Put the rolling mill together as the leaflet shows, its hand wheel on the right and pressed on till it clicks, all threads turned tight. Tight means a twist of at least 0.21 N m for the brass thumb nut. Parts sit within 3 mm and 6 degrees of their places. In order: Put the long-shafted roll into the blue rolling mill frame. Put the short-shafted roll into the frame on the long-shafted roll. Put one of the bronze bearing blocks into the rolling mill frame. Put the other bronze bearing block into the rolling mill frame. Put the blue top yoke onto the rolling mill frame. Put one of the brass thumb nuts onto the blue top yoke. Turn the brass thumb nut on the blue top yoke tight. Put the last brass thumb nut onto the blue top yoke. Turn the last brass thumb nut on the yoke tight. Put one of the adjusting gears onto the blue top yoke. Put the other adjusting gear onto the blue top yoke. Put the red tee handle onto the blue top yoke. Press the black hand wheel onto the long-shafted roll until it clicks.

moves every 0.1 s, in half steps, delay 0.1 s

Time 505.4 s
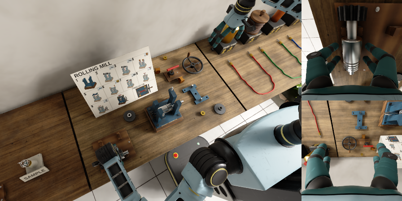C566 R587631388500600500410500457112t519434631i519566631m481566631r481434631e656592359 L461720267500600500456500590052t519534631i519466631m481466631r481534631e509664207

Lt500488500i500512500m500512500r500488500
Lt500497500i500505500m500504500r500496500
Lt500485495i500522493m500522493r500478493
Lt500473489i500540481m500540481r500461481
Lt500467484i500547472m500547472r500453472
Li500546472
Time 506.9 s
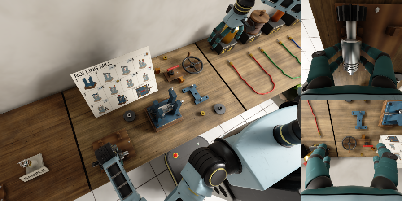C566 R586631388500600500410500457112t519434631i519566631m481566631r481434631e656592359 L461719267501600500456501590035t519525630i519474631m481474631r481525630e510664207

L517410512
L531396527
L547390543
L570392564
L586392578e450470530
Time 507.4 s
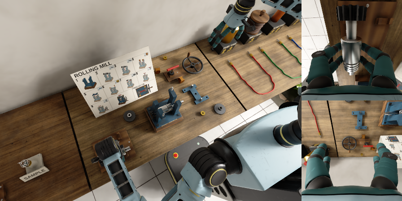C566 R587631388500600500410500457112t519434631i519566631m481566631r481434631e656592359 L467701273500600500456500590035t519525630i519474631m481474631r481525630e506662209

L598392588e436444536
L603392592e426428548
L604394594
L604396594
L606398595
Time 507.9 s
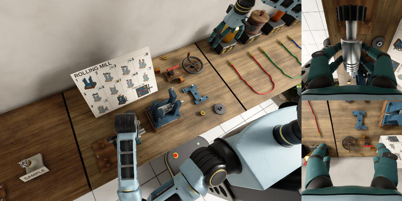C566 R587631388500600500410500457112t519434631i519566631m481566631r481434631e656593359 L487681292500600500456500590035t519525630i519474631m481474631r481525630e492649219

L608402596
L611412599
L612426601
L616452604
L616476604
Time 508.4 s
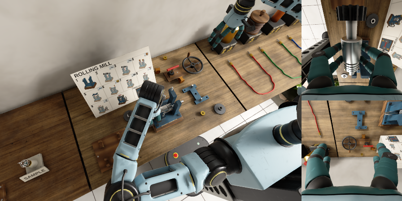C566 R587631388500600500410500457112t519434631i519566631m481566631r481434631e656593359 L508666312499600499456501590035t519525630i519474631m481474631r481525630e484620241

L608502596
L591518582e522436614
L568524557e517466585
L545522536
L524512518t500470486i500547471m500546471
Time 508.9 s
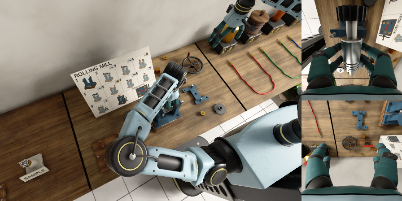C566 R587631389500600500410500457112t519434631i519566631m481566631r481434631e656592359 L525670328500600499456501590035t519525630i519474631m481474631r481525630e488606262

L513502506503500499500
L506494502
hold
hold
L502502501
L503514499
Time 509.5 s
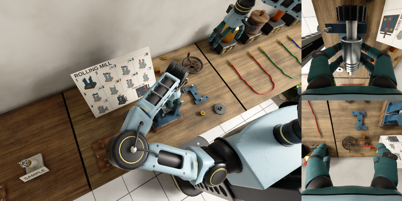C566 R587631388500600500410500457112t519434631i519566631m481566631r481434631e656592359 L526672329501600500457501590035t519525630i519474631m481474631r481525630e488606263

L503524499499500502500
L504526499
L504526499
L504528499
L504542499
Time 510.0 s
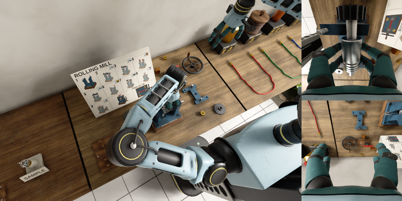C566 R587631388500600500410500457112t519434631i519566631m481566631r481434631e656592359 L526678329500600500457501590034t519525630i519474631m481476630r481523630e488607265

L503554499i500543473m500533478r500468478e504502520
L501564496t500486496i500517492m500523488r500477487e505502525
L497564497t500490498i500513495m500516494r500484493e506506527
L499544497t500495501i500505500m500509498r500491498
L501524498t500502502i500500501m500501501r500499501
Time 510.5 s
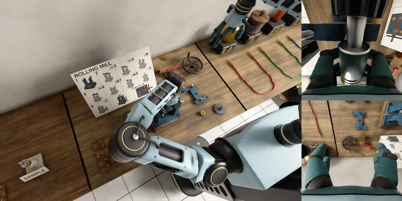C566 R587631389500600500410500457112t519434631i519566631m481566631r481434631e656592359 L526690329500600499456501590000t519506626i519495626m481495626r481505626e488609269

L500514500t500516506i500482506m500483506r500517506
Lt500517505i500480506m500481506r500520506
Lt500516503i500483503m500481504r500519504
Li500493501m500491501r500510501
Li500500499m500499499
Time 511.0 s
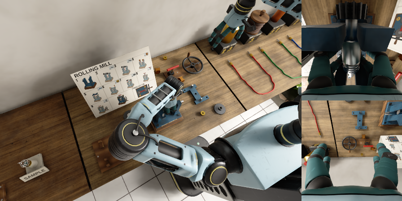C566 R587631388500600500410500457112t519434631i519566631m481566631r481434631e656592359 L526694329500600500457500590039t519526632i519472633m481472633r481527633e488609270

L503498497t500496499i500503499m500502499r500495499
Lt500494499i500505499m500507499r500492499
Lt500493499i500506499m500509499
L501496498t500493499i500507498m500510498r500493498
L503486499t500493499i500509498m500511498r500493498
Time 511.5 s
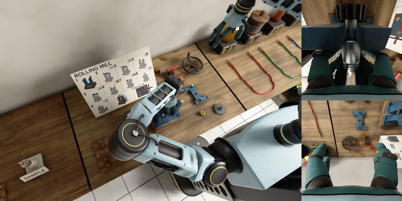C566 R587631389500600500410500457112t519434631i519566631m481566631r481434631e656592359 L526693329500600499457501590037t519525632i519472632m481472632r481525632e488609270

L503470499t500492499i500510498m500512498r500492498
L503444499t500491498i500512498m500513497r500491498
L501418498t500490497i500514497m500515496r500489497
L501396496t500489497i500516497m500517496r500488497
L496388492t500506499i500498498m500500498r500505499e505478466
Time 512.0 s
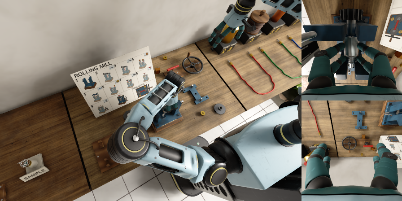C566 R587631388500600500410500457112t519434631i519566631m481566631r481434631e656592359 L526682329500600500457500590018t519516630i519483630m481484630r481517630e489606266

L483390482t500521501i500480501m500480501r500520501
L465402466t500521501i500478501m500477501r500521501
L443430442t500514501m500482501r500515501
L423462420i500492500
L407498405t500502500
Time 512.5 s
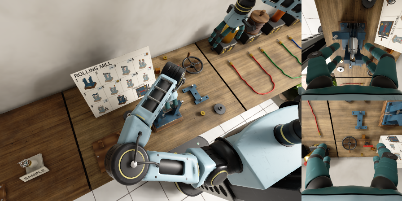C566 R587631389500600500410500457112t519434631i519566631m481566631r481434631e656593359 L518665322500600500456500590059t519538631i519463631m481463631r481537631e487608251

L397526395r500502500
L394546392
L394556392
L396562393e536674409
L396564393e553644412
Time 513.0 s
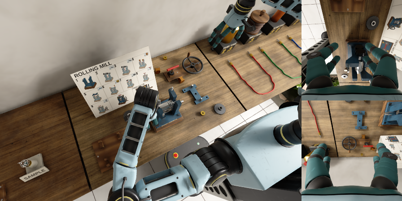C566 R587631388500600500410500457112t519434631i519566631m481566631r481434631e656593359 L496672301501600501457499590061t519539631i519461631m481461631r481539631e487640228

L396566391e565600416
L393564388497498503500e569572421
L393562388e566550433
L394560390
L404556400
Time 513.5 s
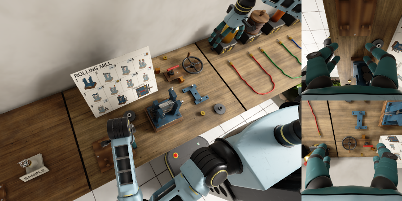C566 R587631388500600500410500457112t519434631i519566631m481566631r481434631e656593359 L474685280502600501456499590061t519539631i519461631m481461631r481539631e500657212

L420548415
L441536437
L462524456
L479512474
hold
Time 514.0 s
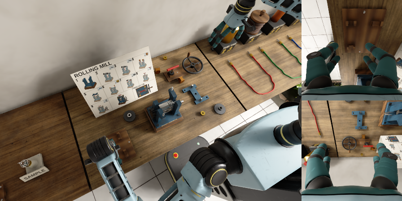C566 R587631388500600500410500457112t519434631i519566631m481566631r481434631e656593359 L462693267501600501456500590061t519539631i519461631m481461631r481539631e505660208

L499500496
hold
hold
L503494499
L503486499
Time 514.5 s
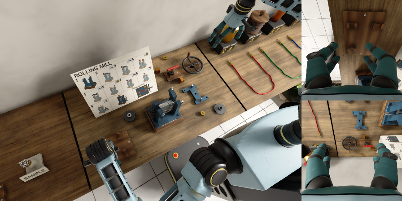C566 R587631388500600500410500457112t519434631i519566631m481566631r481434631e656593359 L461693267500600500456500590061t519539631i519461631m481461631r481539631e506660208

L503470499
L502456501
L503446499
L503444499
L503450499e486482506
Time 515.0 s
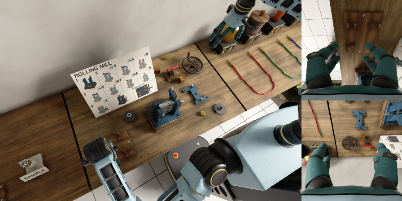C566 R587631388500600500410500457112t519434631i519566631m481566631r481434631e656593359 L461685267500600500456500590061t519539631i519461631m481461631r481539631e503659209

L504460501e487476502
L504476499
hold
L503494499
hold
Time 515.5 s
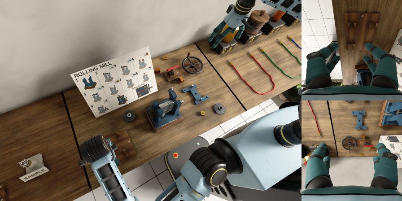C566 R587631388500600500410500457112t519434631i519566631m481566631r481434631e656593359 L462680267500600500456500590061t519539631i519461631m481461631r481539631e502656210

hold
hold
B500503500
B500510500
L501500498 B500521500
B500532500
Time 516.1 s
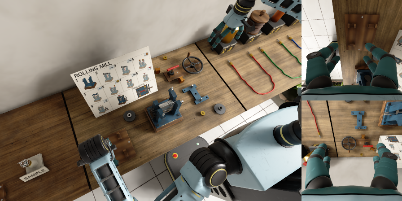C566 R585631387500600500410500457112t519434631i519566631m481566631r481434631e652593358 L459679266500600500456500590061t519539631i519461631m481461631r481539631e498656208

B500542501
B500550501
B500556501
B500559500
B500559501
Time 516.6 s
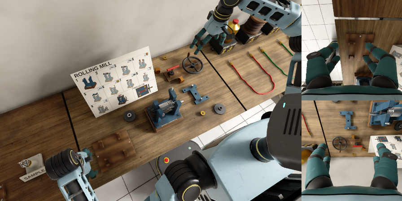C566 R560631375500600500410500457112t519434631i519566631m481566631r481434631e629593347 L434680254500600500456500590061t519539631i519461631m481461631r481539631e475656197

B500557501
B499553501
B499547500
B500538500
B500528501
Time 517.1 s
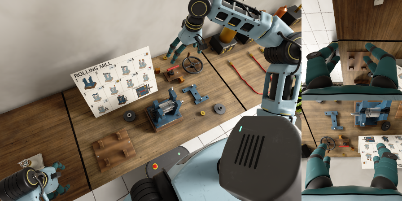C566 R536631364500600500410500457112t519434631i519566631m481566631r481434631e606593335 L411680242500600500456500590061t519539631i519461631m481461631r481539631e452656185

B500517501
B503506500
B512500500
B524499500
B531500500
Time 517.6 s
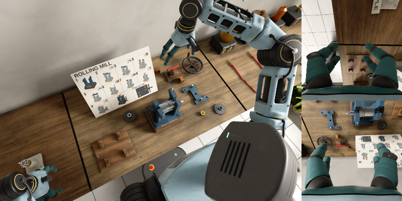C566 R532631365500600500410500457112t519434631i519566631m481566631r481434631e600593338 L407679243500600501456499590061t519539631i519461631m481461631r481539631e446656187

B528500500
B516500500
hold
hold
hold
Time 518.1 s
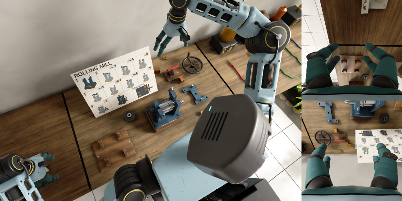C566 R527631373500600500410500457112t519434631i519566631m481566631r481434631e597592344 L402680251500600500456500590061t519539631i519461631m481461631r481539631e444656194

hold
hold
hold
hold
hold
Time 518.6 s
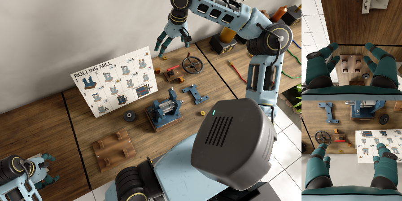C566 R527632374500600500410500457112t519434631i519566631m481566631r481434631e596593344 L402680251500600500456500590061t519539631i519461631m481461631r481539631e443656194

hold
hold
hold
hold
R510512501504508501500t500503500i500497500m500497500r500503500
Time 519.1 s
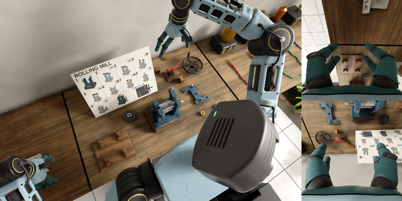C566 R527631373500600500410500457112t519434631i519566631m481566631r481434631e596593344 L402680251500600500456500590061t519539631i519461631m481461631r481539631e443656194

R520528504508520502500t500512500i500488500m500488500r500512500
R536558512515540505500t500512500
R550586520522560505500t500511500i500489500m500489500r500511500
R562614528530580505500t500511499i500490499m500490499r500510499e568508497
R571632533535592503500t500511500i500489500m500489500r500511500e556510497
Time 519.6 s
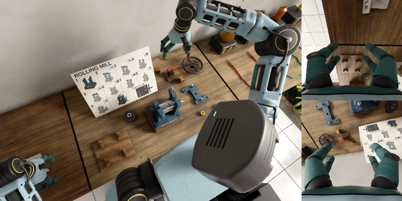C566 R534644377500599511401502485086t519450631i519552631m481552631r481448631e606594345 L402680251500600500456500590061t519539631i519461631m481461631r481539631e443656194

R576642533539600498500t500511500i500489500m500489500r500511500e537522508
R578648533540602494500t500512500i500488500m500488500r500512500e515544526
R577650535540604488500t500512500i500489500m500489500r500511500e491564541
R574652538537604483500t500505500i500489500m500489500r500511500e469580551
R570648537533598477500t500504500i500495500m500495500r500505500e456594553
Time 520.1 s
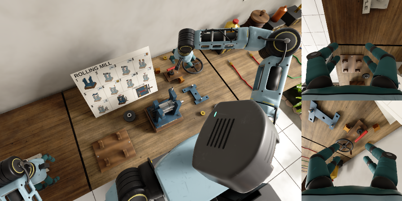C566 R549674384521593531416501554053t519467631i519536631m481536631r481464631e609603350 L402680251500600500456500590061t519539631i519461631m481461631r481539631e443656194

R565646533529590476500i500495500m500495500r500505500e449602549
R553634525521572480500t500507499i500492499m500492499r500508499e446592537
R540616519516554484500t500501500i500499500m500499500r500501500
R524586510509532490500i500500499m500500499r500500499
R515558505i500502500m500502500r500498500e480542510
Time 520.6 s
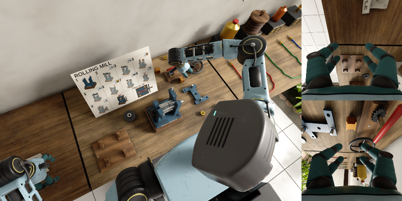C566 R559700390548584526452500588044t519470631i519530631m481530631r481470631e599620357 L402680251500600500456500590061t519539631i519461631m481461631r481539631e443656194

R506532500503506499500e492528506
hold
hold
hold
hold
R503510499
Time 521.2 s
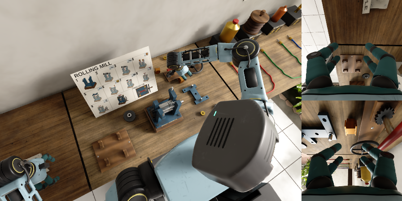C566 R560704390550583526455500589046t519469631i519531631m481531631r481469631e599623358 L402680251500600500456500590061t519539631i519461631m481461631r481539631e443656194

R504522499
R506542500e494530504
R506556500e498548506
R507562498e496550505
R505558497e491540503
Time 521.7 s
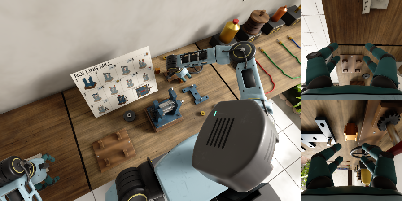C566 R560712390550583525455500589046t519469631i519531631m481531631r481469631e598629359 L402680251500600500456500590061t519539631i519461631m481461631r481539631e443656194

R503542497e487526502
R501526498500498500500
R503512499
hold
hold
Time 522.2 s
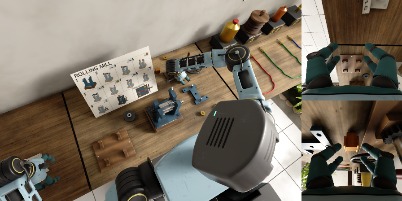C566 R561718390550583526454500589046t519469631i519531631m481531631r481469631e597633359 L402680251500600500456500590061t519539631i519461631m481461631r481539631e443656194

Rt500506500i500494500m500494500r500506500
Rt500512500i500488500m500488500r500512500
Rt500512500i500488500m500488500r500512500
Rt500512500i500488500m500488500r500512500
Rt500506498i500492498m500492498r500508498
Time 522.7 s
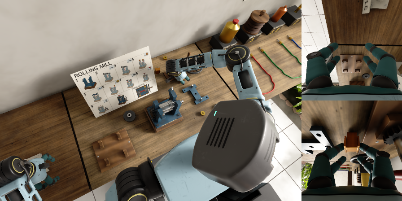C566 R561718390550583526454500589027t519479632i519522632m481519631r481481631e597633359 L402680251500600500456500590061t519539631i519461631m481461631r481539631e443656194

Rt500518491i500473487m500476488r500524488
Rt500528483i500457472m500464475r500536475
Rt500531482i500454468m500466474r500534474
Rt500532482i500453466m500471478r500529478
R501498498t500532483m500472479r500528479
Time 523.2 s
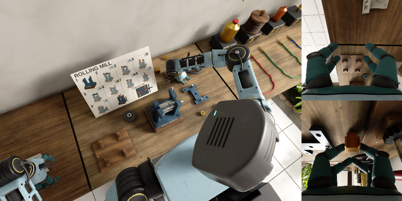C566 R561718390550583526454500589024t519481629i519521631m481505625r481495625e597633359 L402680251500600500456500590061t519539631i519461631m481461631r481539631e443656194

Ri500452466
Ri500453467
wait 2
R503494499
R503486499
R503466499
R502446494500504500500
